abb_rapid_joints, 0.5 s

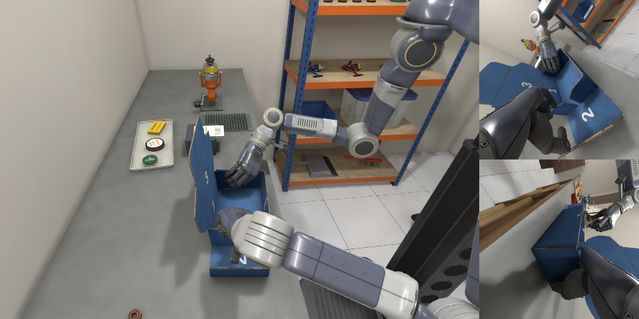R joints 12 13 -10 84 50 -69 -118, 537 -103 26, 65 9 -75, -10 99 4, 5, tips 15 35 125, 21 54 125, 4 54 125, -13 54 122, -27 55 109. L joints 54 43 -68 85 74 -71 -76, 520 165 87, 32 -4 -95, -9 99 -7, 25, tips 16 -19 106, 17 -74 107, 7 -44 74, -10 -40 66, -21 -39 59. Torso joints 608. Base. Camera 487 532 616, 4 -79 -61, -100 -6 1
T_ROB_R: MoveAbsJ [11.9,13.4,-9.6,83.7,50.0,-68.6,-118.2], vmax, fine, tool0;
T_ROB_R: g_MoveTo 4.7;
T_ROB_R: Set_thumb [15.0,34.6,124.7];
T_ROB_R: Set_index [20.5,54.2,124.8];
T_ROB_R: Set_middle [4.4,54.5,125.2];
T_ROB_R: Set_ring [-12.7,54.4,122.1];
T_ROB_R: Set_little [-27.5,54.5,109.5];
T_ROB_L: MoveAbsJ [53.9,43.3,-68.0,85.4,73.6,-71.0,-76.2], vmax, fine, tool0;
T_ROB_L: g_MoveTo 24.6;
T_ROB_L: Set_thumb [16.0,-19.3,106.3];
T_ROB_L: Set_index [16.8,-74.2,107.1];
T_ROB_L: Set_middle [6.6,-43.7,73.9];
T_ROB_L: Set_ring [-9.7,-39.8,65.9];
T_ROB_L: Set_little [-21.0,-39.5,59.4];
Set_torso [607.5];
Set_base [0.0,0.0,0.0];

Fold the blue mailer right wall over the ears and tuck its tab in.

T_ROB_R: MoveAbsJ [11.8,12.4,-9.5,82.2,50.7,-66.4,-120.7], vmax, fine, tool0;
T_ROB_R: g_MoveTo 0.0;
T_ROB_R: Set_thumb [15.9,47.0,120.8];
T_ROB_R: Set_index [20.5,50.7,123.8];
T_ROB_R: Set_middle [4.4,51.9,124.0];
T_ROB_R: Set_ring [-12.3,51.5,120.8];
T_ROB_R: Set_little [-27.9,53.2,109.6];
T_ROB_L: MoveAbsJ [45.5,43.2,-67.4,84.2,68.1,-63.8,-70.9], vmax, fine, tool0;
T_ROB_L: g_MoveTo 25.1;
T_ROB_L: Set_thumb [16.0,-19.0,106.0];
T_ROB_L: Set_ring [-9.7,-39.9,65.7];
T_ROB_L: Set_little [-21.4,-39.7,59.1];
